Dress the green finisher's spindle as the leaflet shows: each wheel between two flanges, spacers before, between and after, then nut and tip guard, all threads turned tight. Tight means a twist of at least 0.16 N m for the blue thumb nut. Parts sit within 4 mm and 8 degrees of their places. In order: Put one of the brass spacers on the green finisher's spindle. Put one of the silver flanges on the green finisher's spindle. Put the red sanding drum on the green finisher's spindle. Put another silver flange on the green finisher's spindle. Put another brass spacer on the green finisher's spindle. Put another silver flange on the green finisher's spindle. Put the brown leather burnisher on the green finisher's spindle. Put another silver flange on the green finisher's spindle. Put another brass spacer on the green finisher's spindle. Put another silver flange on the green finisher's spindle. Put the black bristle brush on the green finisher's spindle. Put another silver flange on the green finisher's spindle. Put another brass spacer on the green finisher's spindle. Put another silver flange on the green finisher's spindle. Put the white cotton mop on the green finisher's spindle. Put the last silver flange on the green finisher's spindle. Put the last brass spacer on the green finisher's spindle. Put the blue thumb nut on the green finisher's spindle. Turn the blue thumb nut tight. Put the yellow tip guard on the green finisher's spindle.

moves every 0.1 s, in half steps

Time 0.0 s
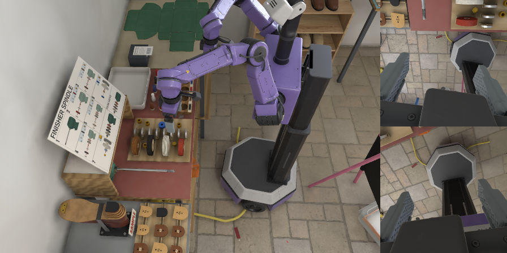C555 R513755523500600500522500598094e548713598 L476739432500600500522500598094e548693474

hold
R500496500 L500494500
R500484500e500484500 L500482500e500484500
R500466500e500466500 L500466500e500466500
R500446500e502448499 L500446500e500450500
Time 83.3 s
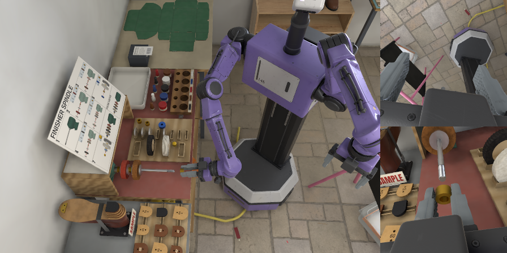C555 R479810414404526506506500600023e511746475 L605715361500600500427500568094e606668445

hold
hold
R500500500
R490500501501500502500
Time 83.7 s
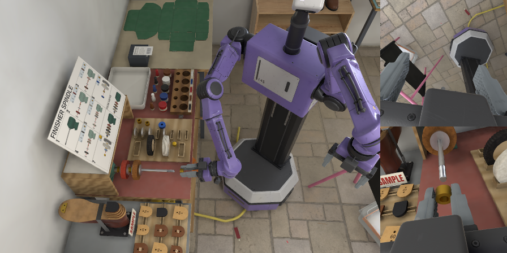C555 R478811414404526505506500600023e511746475 L605714362500600500427500568094e606668445

R474500503501500504500
R459500503500500506500
R455500504
R455500504
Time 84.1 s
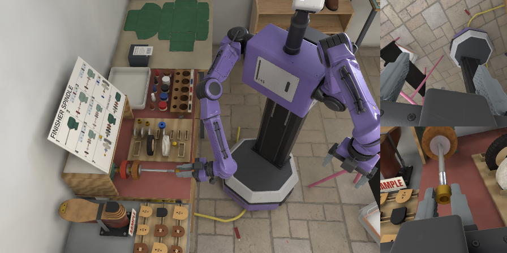C555 R474811414403523506506500600023e510747476 L605714361500600500427500568094e606668445

R453500503
R451500501500498500500
R449500502
R455500502
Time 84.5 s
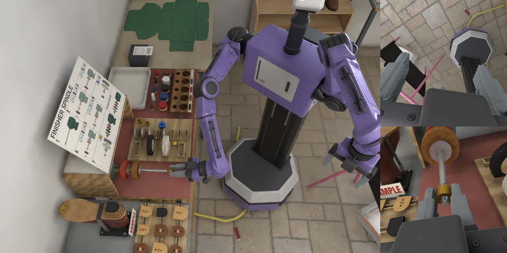C555 R465811415403523505505500600023e507747478 L605714361500600500427500568094e606668445

hold
hold
hold
hold
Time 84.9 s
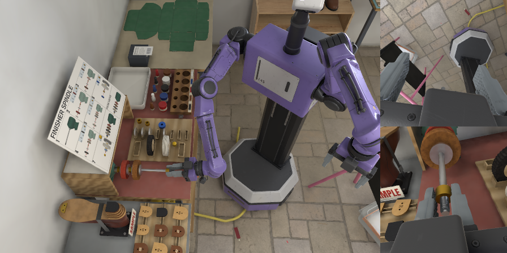C555 R463811415403523505505500600023e506748479 L605714362500600500427500568094e606668445

hold
R500500500500500500510
hold
hold
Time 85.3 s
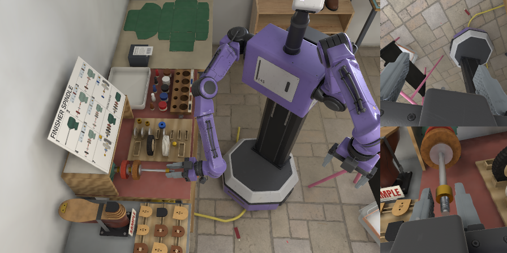C555 R463811415403523505505500600033e506748479 L605714361500600500427500568094e606668445

hold
R504500501
R527500499
R554500499499500498500
R585496501499500488500
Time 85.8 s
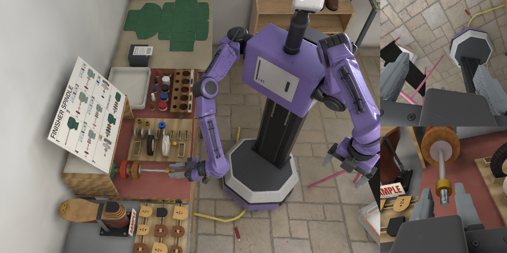C555 R466811415403523505505500600033e507747478 L605714362501600500427500568094e606668445

R596490509500502477500
R566472527499502467500
R520456548499502461522e419428552
R469450573498500457500e384428589 Le498500501
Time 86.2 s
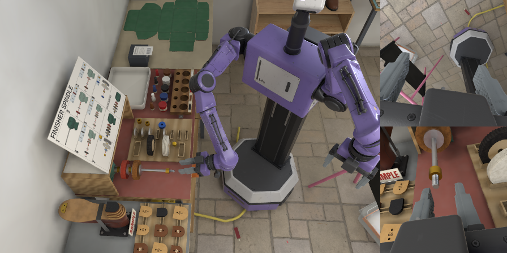C555 R477807419408540505505499600047e503739479 L606715361500600500427500568094e606668445

R437454588498500455500e373438618
R420464599498500455500e379452638
R413472603498502457500e393466650
R413478605497502459500e409484656
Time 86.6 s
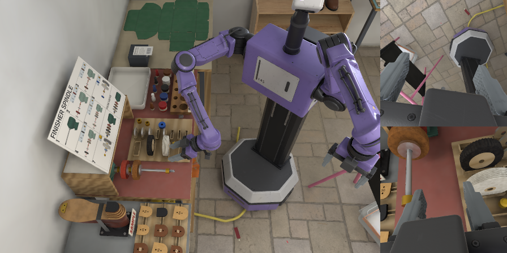C555 R467802432419558504504499600055e484731499 L605714362501600500427500568094e606668445

R411482606497502459500
R411484606497502459500
R411486606499500459500
R412490608498500457500
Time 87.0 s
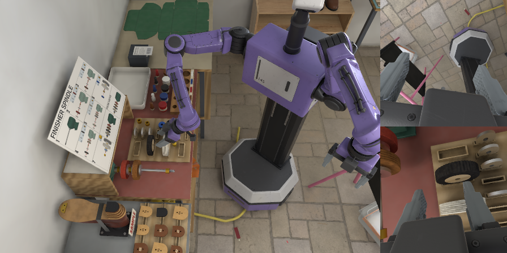C555 R451799451436577503505500600055e474729524 L605714362500600500427500568094e606668445

R414496607498500457500
R417514604498500455500
R420534601498502455500e502528605
R426562593498502455500
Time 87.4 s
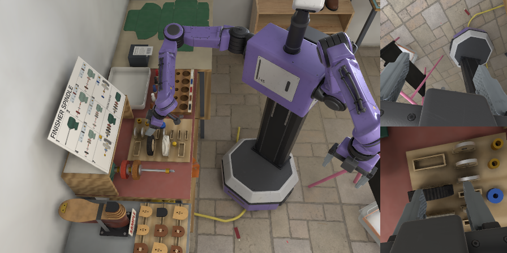C555 R438801467457590502505500600055e472731545 L605714362500600500427500568094e606668445

R434582585498502455500
R447586569497500461500
R461578553497500468500
R476552532
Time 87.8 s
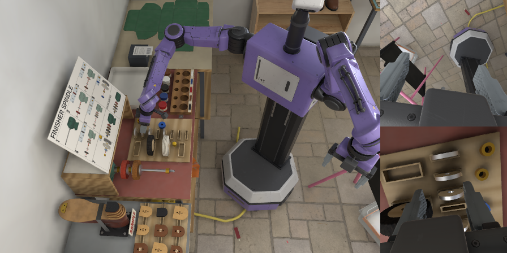C555 R430814478477597501505500600055e473736552 L605714362500600500427500568094e606668445

R488528516499500490500
hold
hold
hold
hold
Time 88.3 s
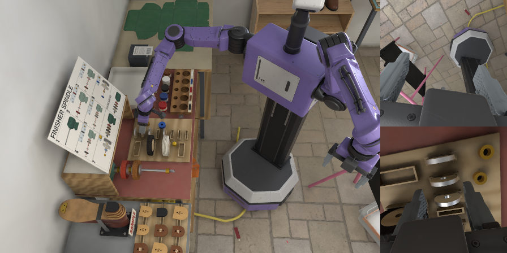C555 R429817479479598501505500600055e473737552 L605714361500600500427500568094e605668445

R500516500
R500532500
R501552502
R500562500
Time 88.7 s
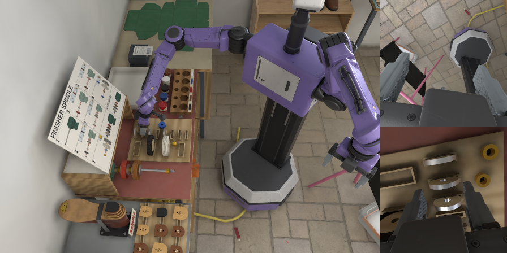C555 R429820479479598501505500600055e473739551 L605714362500600500427500568094e605668445

R501562502
R502556499
R500538500
hold
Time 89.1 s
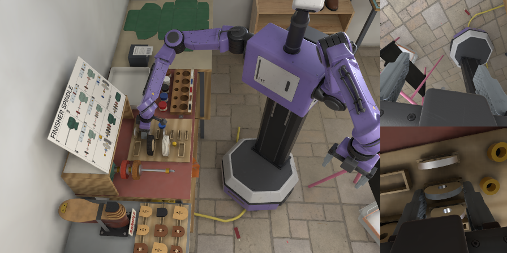C555 R429830479479598501505500600055e473742548 L605714362500600500427500568094e605668445

hold
R500502500500500500481
hold
hold
